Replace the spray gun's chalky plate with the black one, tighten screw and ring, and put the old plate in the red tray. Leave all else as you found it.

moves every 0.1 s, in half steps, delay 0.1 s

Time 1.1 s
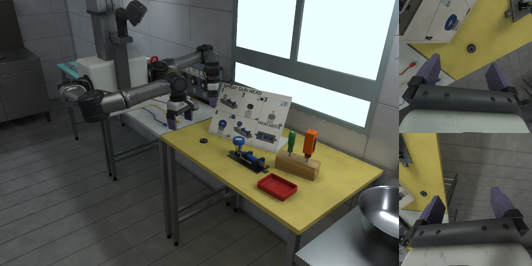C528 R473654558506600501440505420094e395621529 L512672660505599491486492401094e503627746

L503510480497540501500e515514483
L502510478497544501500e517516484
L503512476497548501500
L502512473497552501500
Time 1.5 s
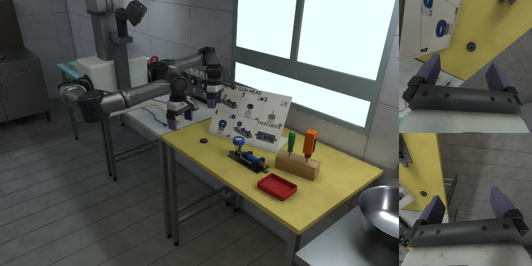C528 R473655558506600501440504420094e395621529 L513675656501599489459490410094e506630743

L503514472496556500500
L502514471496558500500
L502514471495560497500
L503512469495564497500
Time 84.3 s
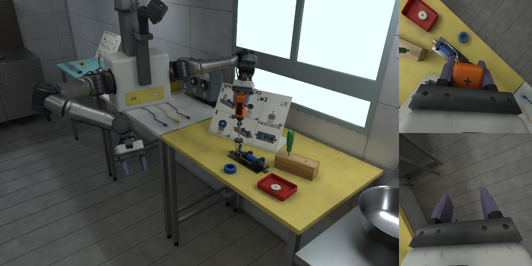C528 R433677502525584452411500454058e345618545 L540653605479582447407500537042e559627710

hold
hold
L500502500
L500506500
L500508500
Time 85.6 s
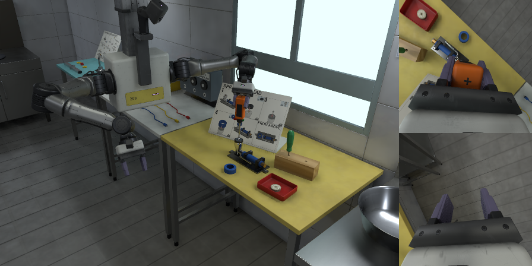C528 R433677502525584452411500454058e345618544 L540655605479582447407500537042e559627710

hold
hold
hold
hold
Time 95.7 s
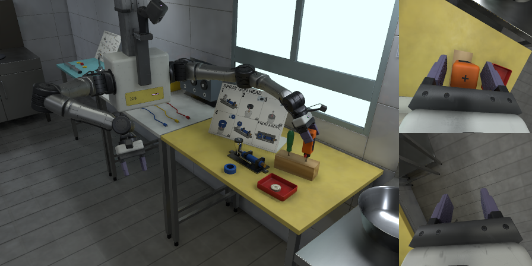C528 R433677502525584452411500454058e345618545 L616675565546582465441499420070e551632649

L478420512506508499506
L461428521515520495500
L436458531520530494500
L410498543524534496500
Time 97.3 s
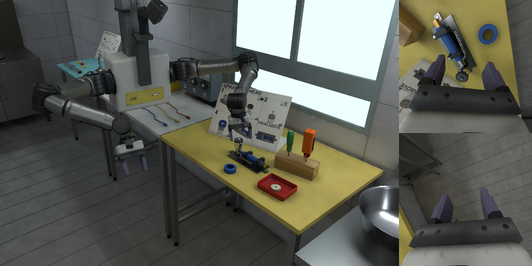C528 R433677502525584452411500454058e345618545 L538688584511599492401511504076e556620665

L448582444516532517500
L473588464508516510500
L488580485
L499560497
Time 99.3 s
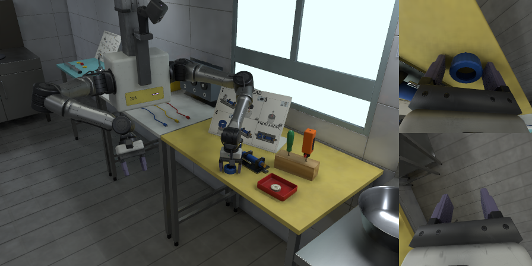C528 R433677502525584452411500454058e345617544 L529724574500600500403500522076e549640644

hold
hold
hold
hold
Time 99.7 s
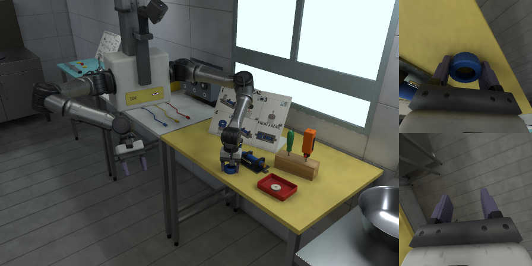C528 R433677502525584452411500454058e345617544 L528723574500600500403500522057e549640644

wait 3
L500502500
hold
hold
L498490499
L498474499500494500500
L500450500500464500500
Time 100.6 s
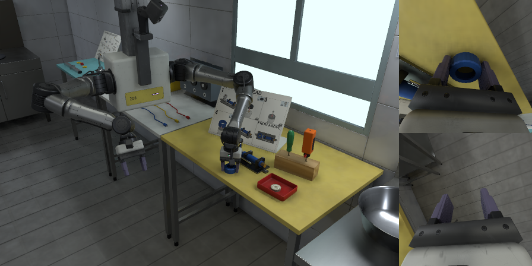C528 R433677502525584452411500454058e345617544 L528722574500600500402500522057e549640644

L503434499500432500500
L501416498500412500500
L501404503500404500500e507444519
L507404519500402500500e512440533
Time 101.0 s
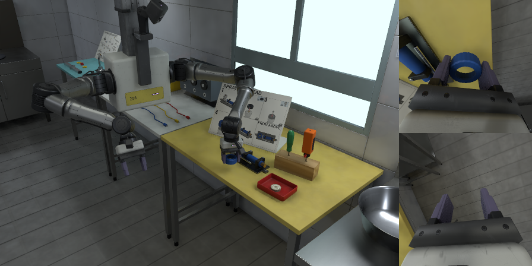C528 R433677502525584452411500454058e345617544 L528707574500600500404500473057e550633647

L516416538502404501500e517446548
L527448566502404501500
L533476587500402500500
L536496598500402500500
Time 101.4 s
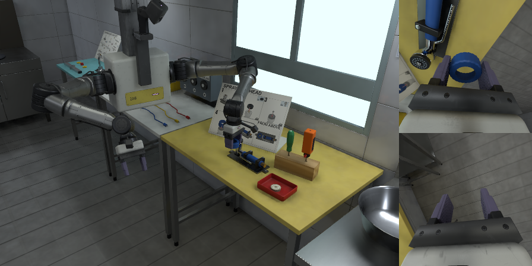C528 R433677502525584452411500454058e345618545 L532693584500600500443500418057e554623656

L535500595500402500500
L531504583502402501500e518502584
L526504568502402501500e512504571
L518512547500404500500e507506546
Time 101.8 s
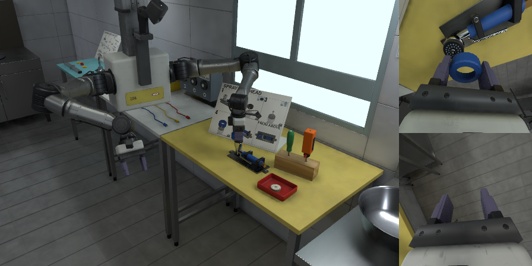C528 R433677502525584452411500454058e345618544 L539693602500600500510500401057e559623676

L513522529500408500500e503506525
L504526512500438500500e502508508
L501522503500470500500
L500514500
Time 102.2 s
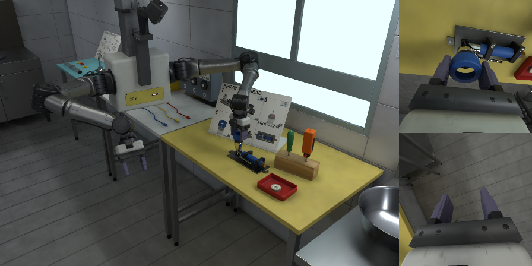C528 R433677502525584452411500454058e345618545 L541697608500600500560500420057e560624683

hold
hold
hold
L501502498
L501504498
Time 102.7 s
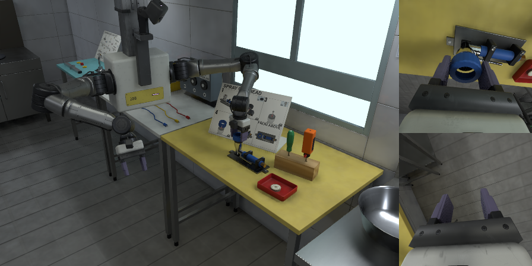C528 R433677502525584452411500454058e345618545 L541698608500600500561500421057e560625683

L501508498
L500512500
L500514500
L500512500
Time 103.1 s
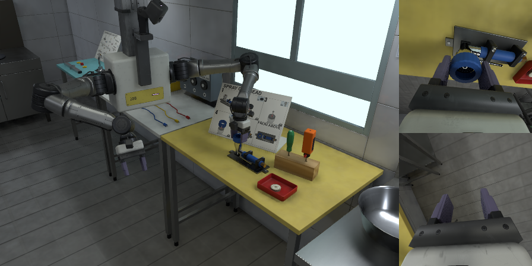C528 R433677502525584452411500454058e345618545 L541700608500600500561500421057e560626682

L500512500
L500512500
L500510500
L498508499
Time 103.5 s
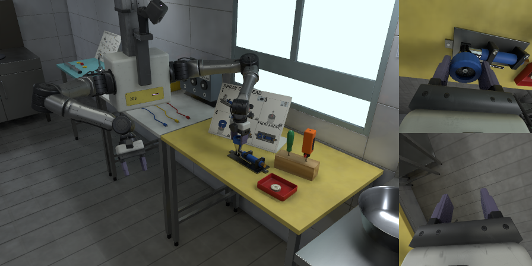C528 R433677502525584452411500454058e345618545 L541703608500600500561500421057e560627681

hold
hold
L499504497500542500500
L499504497500586500500e500496500
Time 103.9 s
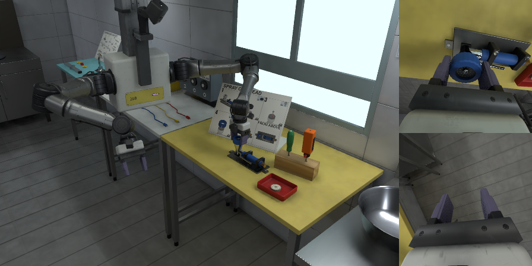C528 R433677502525584452411500454058e345618544 L541703608500600500559500420057e560627681

L499504497500608500500
L499504497500612500500
L498504499499612502500
L498504499500610500500e500496500
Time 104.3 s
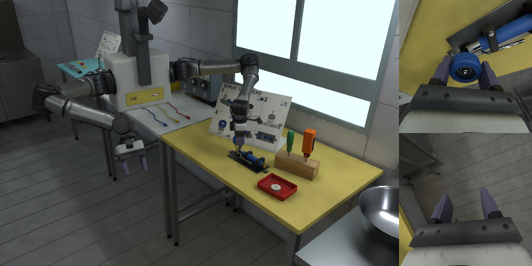C528 R433677502525584452411500454058e345618545 L541703608500600500488500401057e560627681

L498504499500610500500
L500504500500610500500
L500504500500612500500
L500504500500612500500e499496497
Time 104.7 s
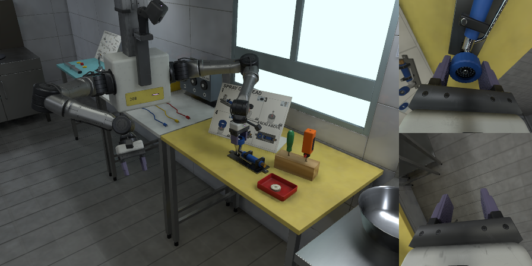C528 R433677502525584452411500454058e345618545 L541703608500600500422500438057e560627681

L500504500500612500500
L500504500500610500500
L500504500500610500500
L500504500500610500500e500498500
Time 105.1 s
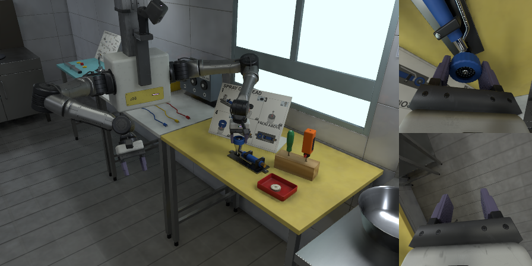C528 R433677502525584452411500454058e345618545 L541703608500600500401500512057e560627681

L502504501500610500500
L502504501500612500500
L502504501500612500500
L502504501500610500500e499496497
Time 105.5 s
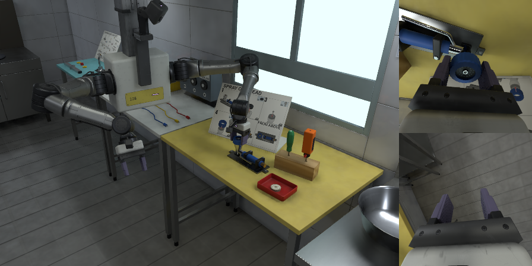C528 R433677502525584452411500454058e345618545 L541703608500600500438500579057e560627681

L503504499500610500500
L503504499500610500500
L503504499500610500500
L503504499500612500500e499498497
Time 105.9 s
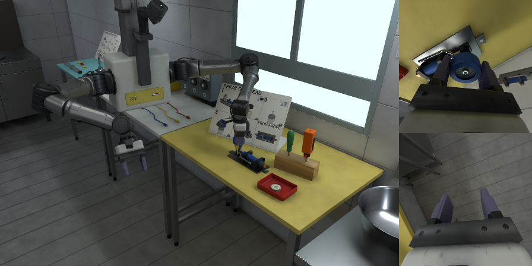C528 R433677502525584452411500454058e345618545 L541703608500600500512500599057e560627681

L503504499500612500500
L503504499500612500500
L501504498500610500500
L501504498500610500500e499500497
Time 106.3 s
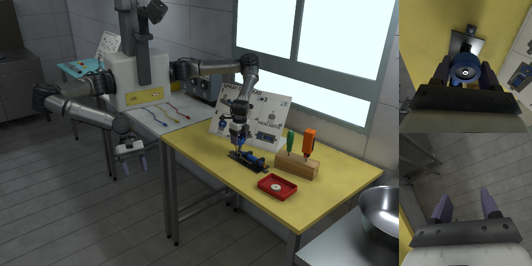C528 R433677502525584452411500454058e345618545 L541703608500600500579500561057e560627681

L501504498500610500500
L501504498500604500511
L501504498500568500500
hold
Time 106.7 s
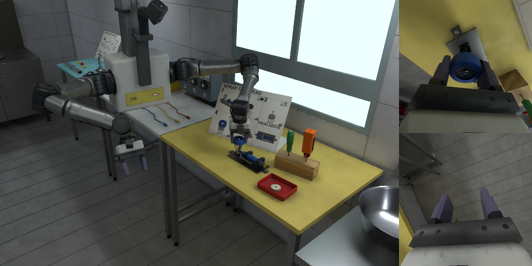C528 R433677502525584452411500454058e345618545 L541703608500600500600500493057e560627681

hold
hold
hold
L500498500500494500500
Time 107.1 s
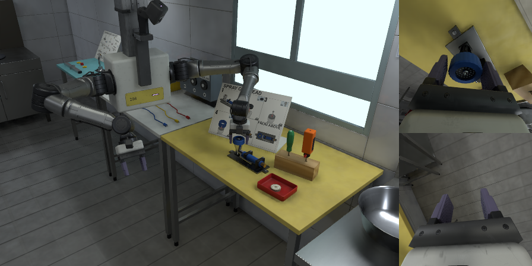C528 R433677502525584452411500454058e345618545 L541704608500600500599500488068e560627681

L500498500500456500500e499492497
L500498500500412500500
L500498500500390500500
L500500500500386500500
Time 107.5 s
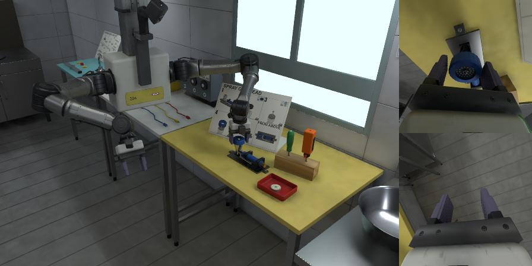C528 R433677502525584452411500454058e345617545 L541704608500600500596500528068e560626681

L500500500500384500500e500498500
L500500500500384500500
L500500500500386500500
L500500500500386500500e500500500
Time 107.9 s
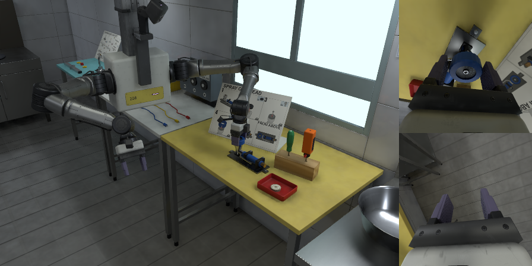C528 R433677502525584452411500454058e345617544 L541703608500600500544500590068e560627681

L500500500500386500500
L500500500500384500500
L500502500500384500500e500498500
L500500500500386500500
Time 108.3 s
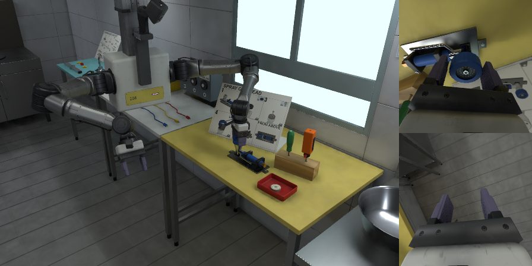C528 R433677502525584452411500454058e345617544 L541704608500600500464500593068e560627681

L500498500500386500500
L500500500500384500500e500500500
L500500500500386500500
L500500500500386500500
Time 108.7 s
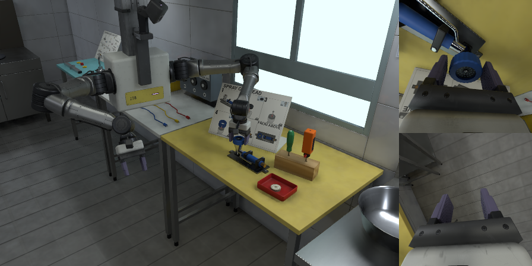C528 R433677502525584452411500454058e345617544 L541703608500600500407500537068e560627681

L500502500500386500500e500500500
L500500500500386500500
L500498500500386500500e498494499
L500500500500386500500
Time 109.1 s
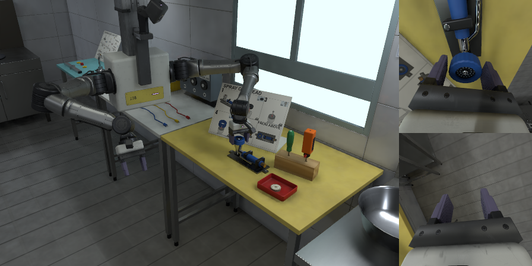C528 R433677502525584452411500454058e345617544 L541703608500600500409500458068e560627681

L500500500500384500500
L500500500500384500500
L500500500500386500500e499496497
L500500500500386500500
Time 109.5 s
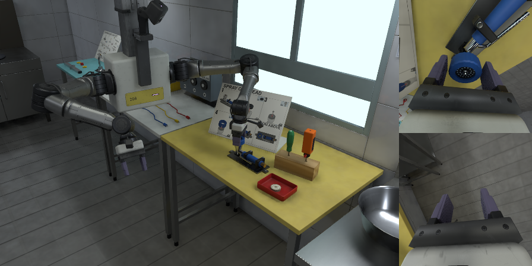C528 R433677502525584452411500454058e345618545 L541704608500600500470500405068e560627682

L500500500500386500500
L500502500500384500500e499498497
L500500500500384500500
L500498500500394500500
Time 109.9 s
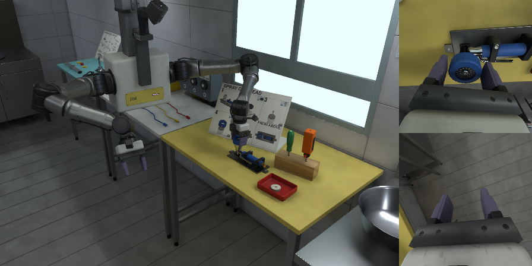C528 R433677502525584452411500454058e345618545 L541704608501600500549500413068e560627681

L500500500500432500500
L500500500500472500500
hold
L500500500500500500478
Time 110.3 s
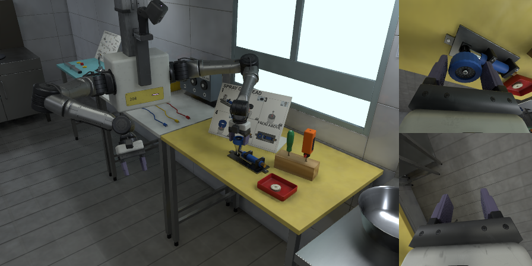C528 R433677502525584452411500454058e345618545 L541703608501600500580500440068e560627681

hold
hold
hold
hold
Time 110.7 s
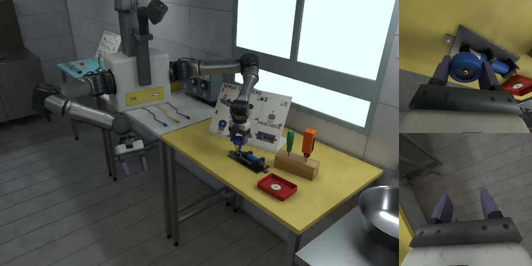C528 R433677502525584452411500454058e345618545 L541703608500600500580500440057e560627681

hold
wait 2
L500500500500546500500
L500500500500592500500e500498500
L500500500500614500500
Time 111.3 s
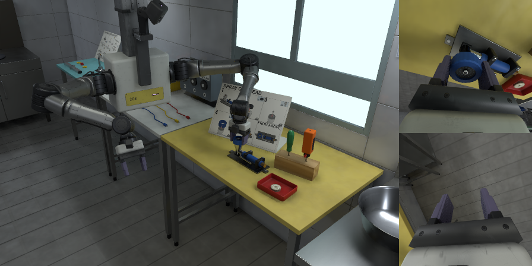C528 R433677502525584452411500454058e345618545 L541703608500600500573500431056e560627681

L500500500500614500500
L500500500500614500500e500500500
L501500498500614500500
L501500498500616500500e499498497
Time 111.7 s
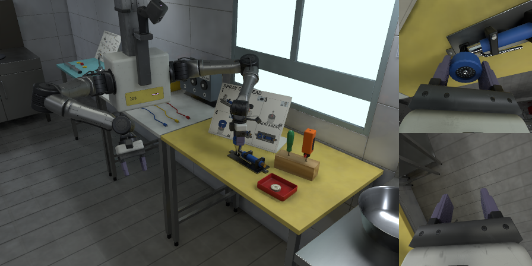C528 R433677502525584452411500454058e345617544 L541704608500600500500500400056e560627681

L501500498500616500500
L501500498500614500500e499498497
L501500498500614500500
L501500498500614500500
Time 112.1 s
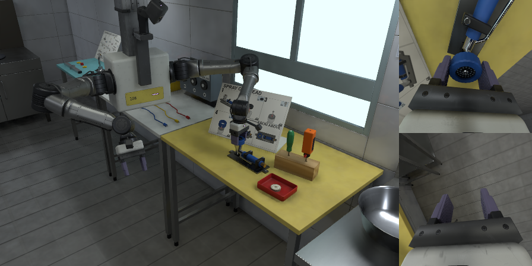C528 R433677502525584452411500454058e345617544 L541704608500600500426500432056e560627681

L501500498500616500500e499498497
L501500498500614500500
L501500498500614500500
L501500498500614500500e499498497
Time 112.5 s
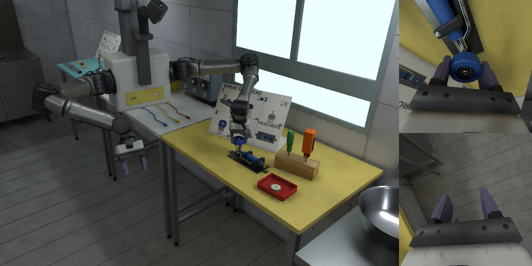C528 R433677502525584452411500454058e345618544 L541704608500600500400500508056e560627681

L501500498500614500500
L501500498500616500500
L501500498500616500500e500498500
L501500498500614500500
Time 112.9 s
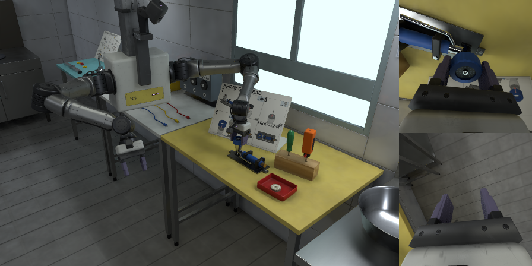C528 R433677502525584452411500454058e345618545 L541704608500600500438500578056e560627681

L500500500500614500500
L500500500500614500500e500498500
L500500500500614500500
L500500500500614500500
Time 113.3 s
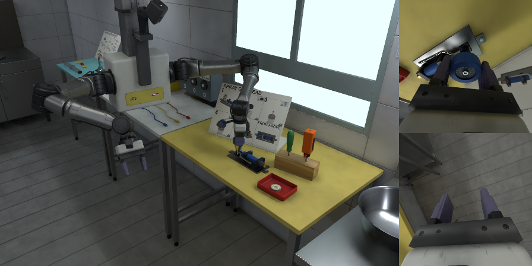C528 R433677502525584452411500454058e345618545 L541704608500600500515500599056e560627681

L500500500500616500500e500498500
L500500500500616500500
L500500500500616500500
L500500500500614500500e500498500
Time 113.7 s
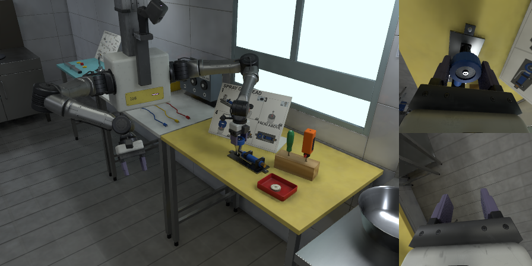C528 R433677502525584452411500454058e345618545 L541704608500600500583500556056e560627681

L500500500500606500512
L500500500500570500500
hold
hold
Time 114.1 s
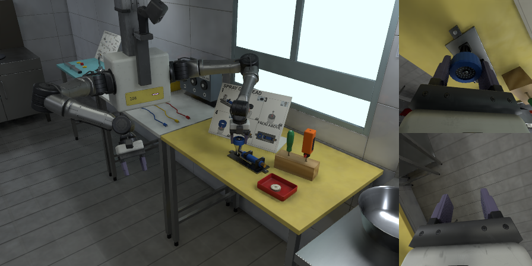C528 R433677502525584452411500454058e345617544 L541704608500600500599500489056e560627681

hold
hold
L500500500500494500500
L501498498500462500500
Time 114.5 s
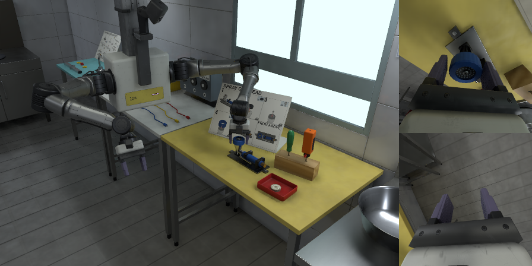C528 R433677502525584452411500454058e345617544 L541704608500600500599500488068e560627681

L500500500500426500500
L500500500500406500500e500498500
L500500500500402500500
L500500500500402500500
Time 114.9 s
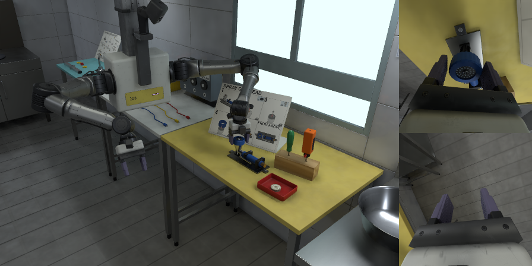C528 R433677502525584452411500454058e345617544 L541704608500600500595500530068e560627681

L500502500500404500500e500498500
L499500502500404500500
L500498500500402500500
L500500500500402500500e501502503
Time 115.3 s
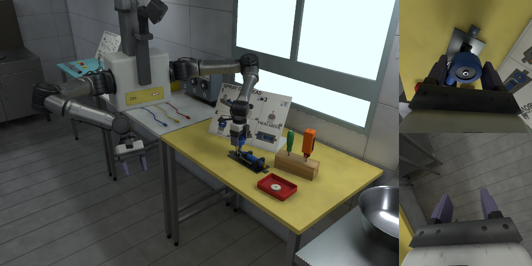C528 R433677502525584452411500454058e345617544 L541704608500600500553500585068e560627681

L500502500500410500500
L500500500500442500500
L500500500500476500500
hold
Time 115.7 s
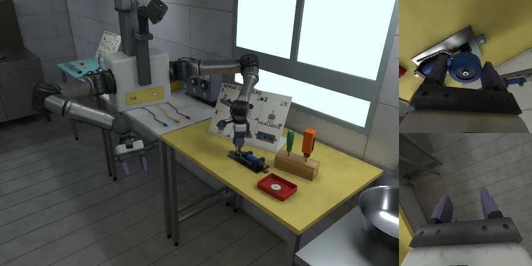C528 R433677502525584452411500454058e345618544 L541704608500600500497500600068e560627681

L500500500500500500478
hold
hold
hold
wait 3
